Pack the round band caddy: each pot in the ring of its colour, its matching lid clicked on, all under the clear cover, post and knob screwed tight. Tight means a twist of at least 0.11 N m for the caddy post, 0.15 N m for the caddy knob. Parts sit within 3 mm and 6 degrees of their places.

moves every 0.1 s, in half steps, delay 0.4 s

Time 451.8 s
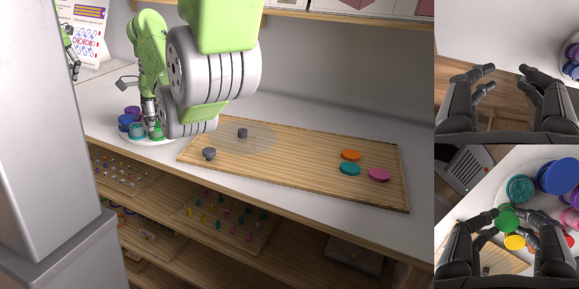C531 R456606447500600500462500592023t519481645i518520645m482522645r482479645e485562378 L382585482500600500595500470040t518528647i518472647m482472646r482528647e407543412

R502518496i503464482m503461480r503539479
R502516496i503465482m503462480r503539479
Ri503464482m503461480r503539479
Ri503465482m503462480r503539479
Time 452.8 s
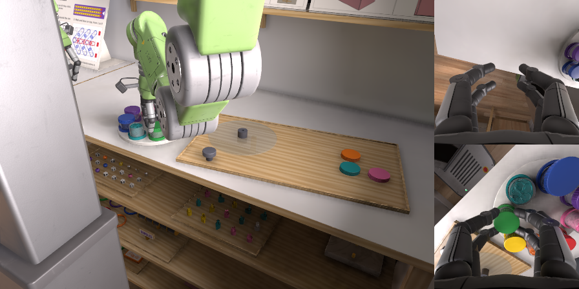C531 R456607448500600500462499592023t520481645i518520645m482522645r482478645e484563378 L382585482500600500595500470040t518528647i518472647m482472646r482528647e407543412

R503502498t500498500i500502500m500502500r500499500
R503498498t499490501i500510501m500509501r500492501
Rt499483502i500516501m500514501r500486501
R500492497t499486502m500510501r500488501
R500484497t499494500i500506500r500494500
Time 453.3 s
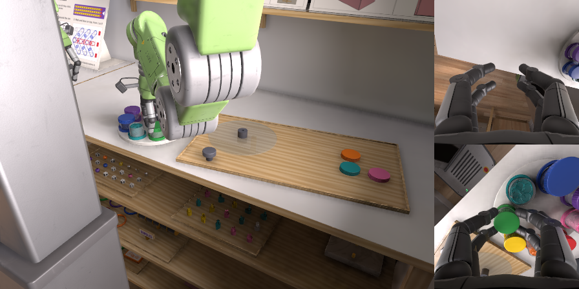C531 R456607447500600500462500592028t520479645i518523646m482525645r482475645e485563378 L382585482500600500595500470040t518528647i518472647m482472646r482528647e407543412

R500470497500498500500r500499500
R502458496500494500500t500501500i500499500
R521456494500492500500
R553462490499490498500
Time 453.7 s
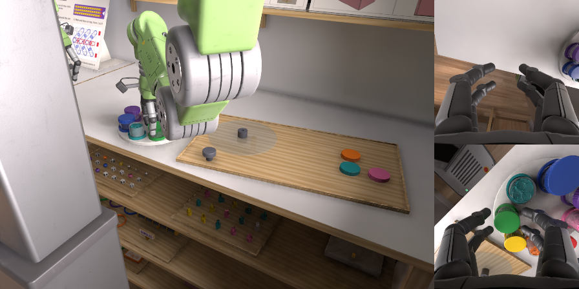C531 R457606447500600500462500592058t519463647i518537647m482536647r482463647e485562378 L382585482500600500595500470040t518528647i518472647m482472646r482528647e407542412

R580472482499490498500
R597484479500490500500
R604494479500490500500
R607502479499490498500
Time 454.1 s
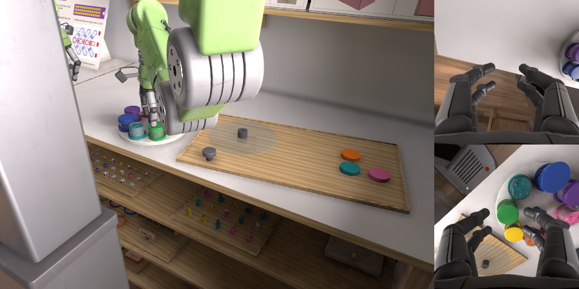C531 R460597447500600500458499591057t519464647i518537647m482537647r482463647e486560378 L382585482500600500595500470040t518528647i518472647m482472646r482528647e407542412

R607504479499492498500
R607504479499492498500
R607506479499490498500
R607506479499490498500
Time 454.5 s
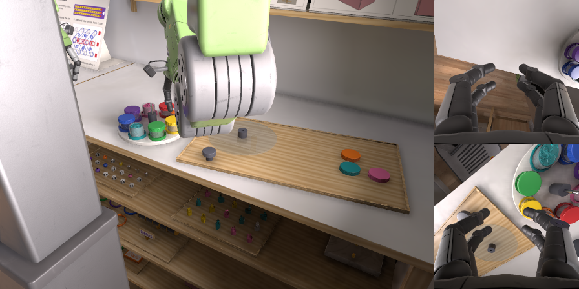C531 R481594443499600501451499587057t519464647i518537647m482537647r482463647e495560371 L383585482500600500595500470040t518528647i518472647m482472646r482528647e407542412

R607504479500490497500
R609504478500490497500
R607504479499492498500
R607506479499492498500
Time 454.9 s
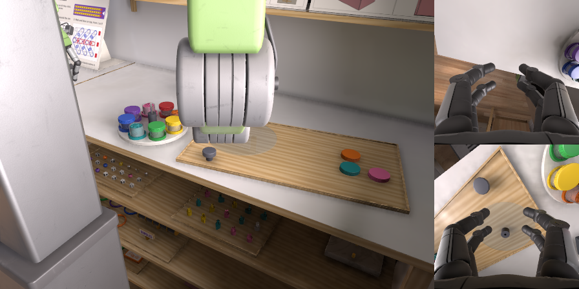C531 R504595439499600500445499583057t519464647i518537647m482537647r482463647e502559366 L382585482500600500596500470040t518528647i518472647m482472646r482528647e407542412

R607504479500490497500
R607504479500490497500
R607504479500490497500
R607504479499492498500
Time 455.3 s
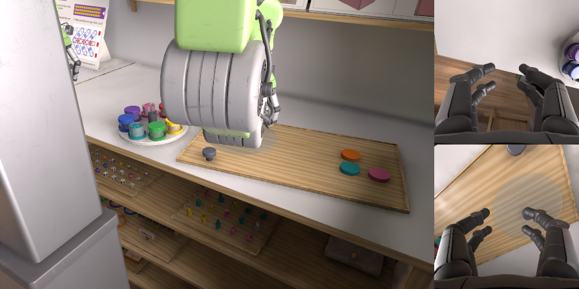C531 R528596434499600500439499579057t519464647i518537647m482537647r482463647e508559365 L382585482500600500596500470040t518528647i518472647m482472646r482528647e407543412

R606504477499492498500
R606506480500490497500
R601510481500490497500
R596512480502490499500
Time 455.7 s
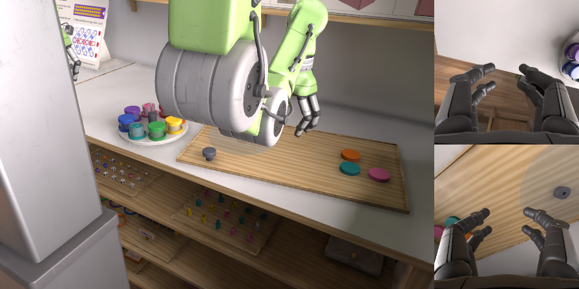C531 R551597430499600500433499574057t519464647i518537647m482537647r482463647e516557367 L382585482500600500595500470040t518528647i518472647m482472646r482528647e407543412

R581520484502492499500
R560528487500492497500
R537532492500492497500
R515532496
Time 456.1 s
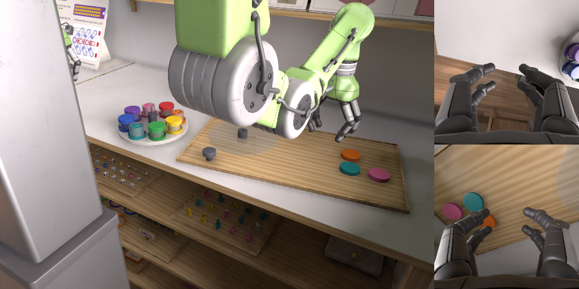C531 R574599426499600500428500569057t519464647i518537647m482537647r482463647e527555370 L383585482500600500595500470040t518528647i518472647m482472646r482528647e407543412

R500526497
R497516500
R497510500
hold
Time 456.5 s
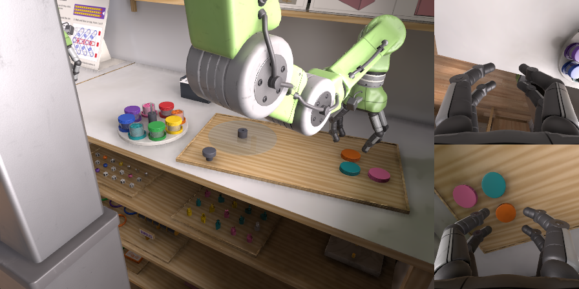C531 R586606424499600500424500565057t519464647i518537647m482537647r482463647e531555371 L383585482500600500595500470040t518528647i518472647m482472646r482528647e407543412

hold
hold
hold
hold
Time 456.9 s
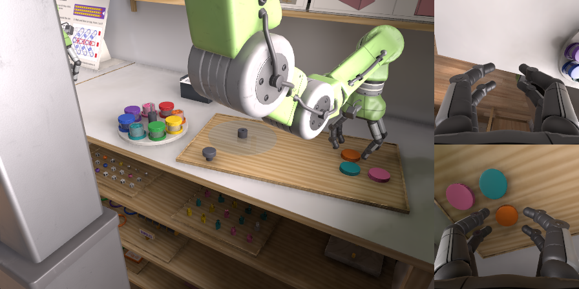C531 R586609424500600500424500565057t519464647i518537647m482537647r482463647e531557370 L383585482500600500595500470040t518528647i518472647m482472646r482528647e407543412

R499498498
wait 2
R499514498t500506500i500494500m500494500r500506500
R497528500t500511500i500489500m500489500r500511500
R499522498t500512500i500488500m500488500r500512500
R499508498i500489500m500488500r500512500
R499502498t500508498i500489497m500488497r500511497
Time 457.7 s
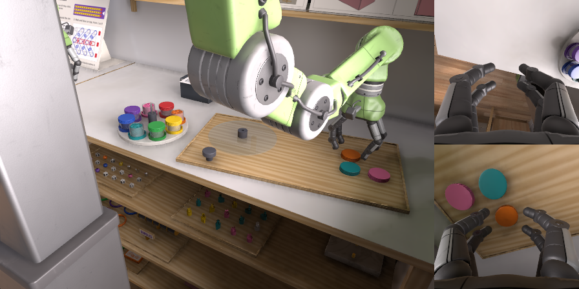C531 R585611424500600500424500565055t519465647i518536647m482536647r482464647e531557370 L383585482500600500595500470040t518528647i518472647m482472646r482528647e407543412

Rt500518493i500475490m500474490r500525490
Rt500528487i500463481m500463481r500538481
Ri500463481r500537481
Rt499525489i500465483r500535482
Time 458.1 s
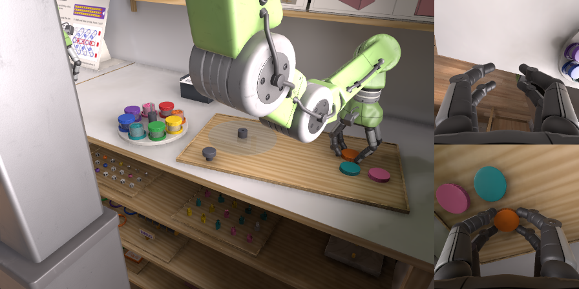C531 R585614424500600500424500565031t519477647i518523647m482523647r482477647e530558370 L383585482500600500595500470040t518528647i518472647m482472646r482528647e407543412

Rt498522490i500467484m500467484r500533484
Rt498521491i500469486m500470486r500531486
R500490497t498520492i500470487m500471487r500529487
R499480498t498519492i500471487
R497466500500492500500m500472487r500528487
R491452502500482500500i500472488m500472488r500528488
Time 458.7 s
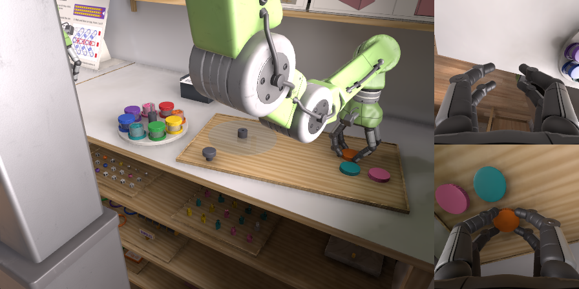C531 R585614424500600500424500565025t520480645i518521645m482521645r482479645e530558370 L383585482500600500595500470040t518528647i518472647m482472646r482528647e407543412

R478436507500478500500
R462430513500478500500
R440436523498480501500
R419450532498480501500
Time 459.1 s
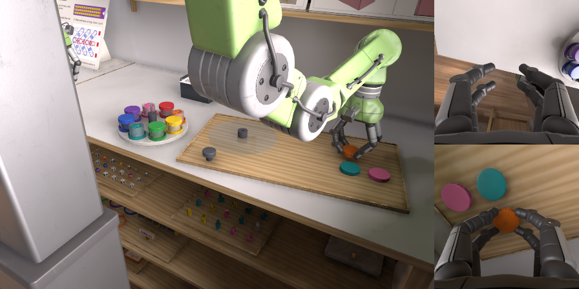C531 R585608424500600500421500561025t519480645i518521645m482521645r482479645e530556371 L383585482500600500595500470040t518528647i518472647m482472646r482528647e407543412

R407468536498478501500
R402482536498478501500
R401492538500480503500
R401498538500480503500t499518492i501473488m501473488r501527488
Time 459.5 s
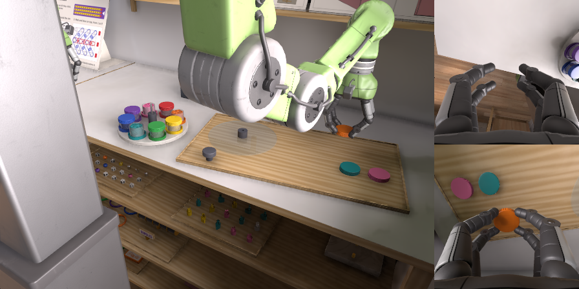C531 R574594429501600500412500548025t519480645i518521645m482521645r482479645e525552372 L383585482500600500595500470040t518528647i518472647m482472646r482528647e407543412

R401500538500478500500e466498511
R401500538501478502500
R401500538501480502500
R401500538501480502500t498519492i501472488m501472488r501528488
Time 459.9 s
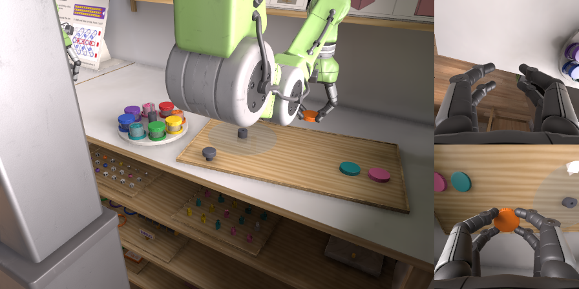C531 R553591437500600500406500533025t519480645i518521645m482521645r482479645e516552373 L382585482500600500595500470040t518528647i518472647m482472646r482528647e407543412

R401498538501480502500
R402498536501478502500
R402498536501478502500
R402498536501480502500
